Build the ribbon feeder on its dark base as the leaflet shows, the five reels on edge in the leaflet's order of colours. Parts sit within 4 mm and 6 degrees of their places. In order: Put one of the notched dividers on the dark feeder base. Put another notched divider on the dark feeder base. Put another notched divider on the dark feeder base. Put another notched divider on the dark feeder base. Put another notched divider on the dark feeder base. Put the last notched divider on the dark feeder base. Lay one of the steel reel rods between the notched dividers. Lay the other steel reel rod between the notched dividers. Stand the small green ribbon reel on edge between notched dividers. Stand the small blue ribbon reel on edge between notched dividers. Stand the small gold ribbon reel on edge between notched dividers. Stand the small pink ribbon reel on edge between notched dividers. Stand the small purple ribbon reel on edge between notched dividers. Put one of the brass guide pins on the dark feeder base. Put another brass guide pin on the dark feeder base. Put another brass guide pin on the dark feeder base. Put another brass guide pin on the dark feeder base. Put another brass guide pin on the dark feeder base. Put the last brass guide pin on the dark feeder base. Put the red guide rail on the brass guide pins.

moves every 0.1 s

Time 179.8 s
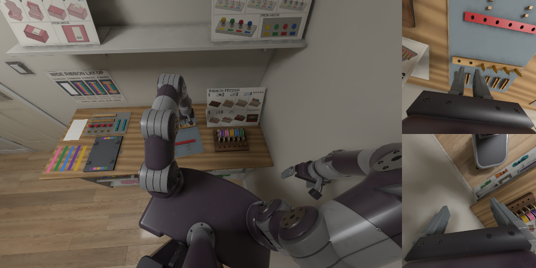C559 R599656285500600500407500536094e566543259 L470698398496598517402500480022e469584350 E521559

L450502520
L461510514500498501500
L480521507
L494524503
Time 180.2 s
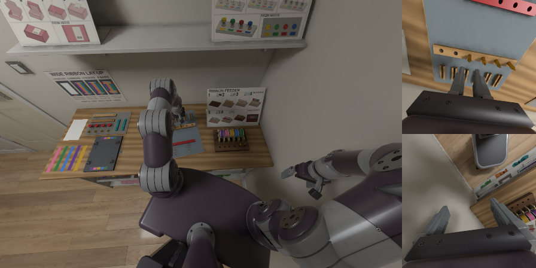C559 R599656285500600500407500536094e567543259 L455705405495598517403499478022e459591354 E521559

L499520500
L500512499
L500504499501500500500
hold
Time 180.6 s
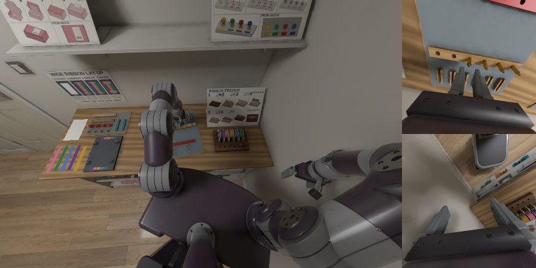C559 R599656285500600500407500536094e566543259 L454710405495598518403499478022e459596355 E521559

hold
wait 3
L501499499
hold
hold
